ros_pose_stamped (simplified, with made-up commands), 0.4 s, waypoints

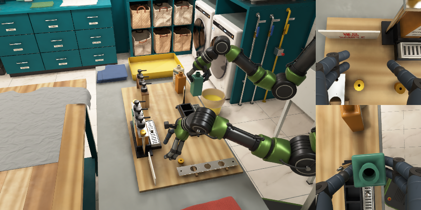R 605 -293 178, 16 -31 -94, -89 -46 0, 43, tips 0 -29 144, 12 31 146, -12 31 146. L 676 144 88, 46 17 -87, 34 -94 0, 67, tips 0 43 146, 12 -41 147, -12 -42 147. Base. Camera 543 856 835, 19 -79 -59, -97 -22 -1
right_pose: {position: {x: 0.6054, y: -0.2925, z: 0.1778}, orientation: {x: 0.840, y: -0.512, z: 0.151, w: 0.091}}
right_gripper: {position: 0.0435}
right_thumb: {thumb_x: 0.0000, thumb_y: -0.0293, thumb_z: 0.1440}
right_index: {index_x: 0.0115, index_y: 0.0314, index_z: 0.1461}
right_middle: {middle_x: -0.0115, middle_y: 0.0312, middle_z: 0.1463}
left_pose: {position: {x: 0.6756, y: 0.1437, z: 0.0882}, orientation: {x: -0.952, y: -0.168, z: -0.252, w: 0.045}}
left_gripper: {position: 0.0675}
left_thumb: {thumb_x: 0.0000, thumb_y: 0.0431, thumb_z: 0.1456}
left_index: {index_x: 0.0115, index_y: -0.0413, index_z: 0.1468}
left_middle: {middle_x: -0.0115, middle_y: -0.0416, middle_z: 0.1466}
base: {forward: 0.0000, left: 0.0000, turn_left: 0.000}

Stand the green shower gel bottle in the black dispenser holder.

right_pose: {position: {x: 0.6337, y: -0.2132, z: 0.1658}, orientation: {x: 0.832, y: -0.527, z: 0.144, w: 0.095}}
right_gripper: {position: 0.0287}
right_thumb: {thumb_x: 0.0000, thumb_y: 0.0002, thumb_z: 0.1323}
right_index: {index_x: 0.0115, index_y: 0.0054, index_z: 0.1381}
right_middle: {middle_x: -0.0115, middle_y: 0.0052, middle_z: 0.1383}
left_pose: {position: {x: 0.6764, y: 0.1444, z: 0.0877}, orientation: {x: -0.952, y: -0.168, z: -0.252, w: 0.045}}
left_gripper: {position: 0.0681}
left_thumb: {thumb_x: 0.0000, thumb_y: 0.0434, thumb_z: 0.1456}
left_index: {index_x: 0.0115, index_y: -0.0417, index_z: 0.1468}
left_middle: {middle_x: -0.0115, middle_y: -0.0415, middle_z: 0.1468}
base: {forward: 0.0000, left: 0.0001, turn_left: 0.000}
